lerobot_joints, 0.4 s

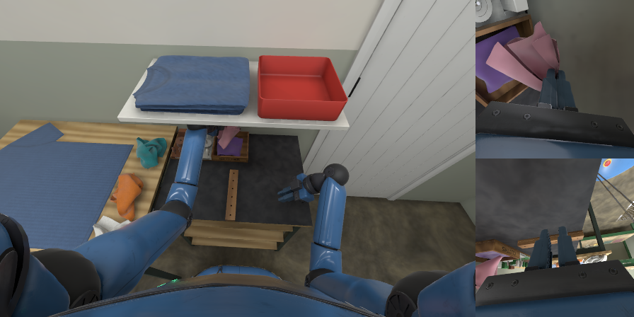R joints 12 2 110 41 -115 -85, 430 -157 89, 0 60 -80, -100 0 0, 15. L joints -5 27 83 13 -62 -107, 748 109 168, 72 -27 -64, 60 -23 77, 4. Torso joints 619. Head 3 54. Camera 103 4 794, 58 3 -81, 5 -100 0
{"right_j1.pos": 12.3, "right_j2.pos": 2.0, "right_j3.pos": 110.3, "right_j4.pos": 40.6, "right_j5.pos": -114.9, "right_j6.pos": -85.4, "right_grip.pos": 16, "left_j1.pos": -5.2, "left_j2.pos": 27.3, "left_j3.pos": 82.7, "left_j4.pos": 13.5, "left_j5.pos": -61.6, "left_j6.pos": -106.8, "left_grip.pos": 4, "t1.pos": 618.6, "pan.pos": 2.9, "tilt.pos": 54.4}

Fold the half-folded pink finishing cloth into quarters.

{"right_j1.pos": 12.3, "right_j2.pos": 2.0, "right_j3.pos": 110.3, "right_j4.pos": 40.6, "right_j5.pos": -114.9, "right_j6.pos": -85.4, "right_grip.pos": 16, "left_j1.pos": -3.9, "left_j2.pos": 29.1, "left_j3.pos": 79.7, "left_j4.pos": 15.3, "left_j5.pos": -60.8, "left_j6.pos": -109.1, "left_grip.pos": 0, "t1.pos": 618.6, "pan.pos": 3.1, "tilt.pos": 54.4}
